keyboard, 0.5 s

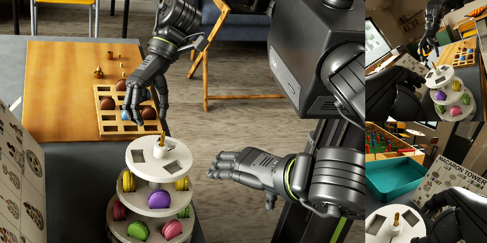R 14 535 776, 23 92 -32, -83 1 -56, 40, tips 12 13 105, 20 66 106, 6 66 106, -8 34 53, -18 33 48. L 174 506 574, -4 93 36, 78 25 -57, 81, tips 13 10 103, 18 -89 104, 3 -90 105, -11 -90 102, -24 -88 86. Base. Camera 804, 8 57 82, 99 -14 0

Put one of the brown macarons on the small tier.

R> w1 z3 thumb 0 -5 1 index -2 7 1 middle -1 -8 -4 little 1 0 1
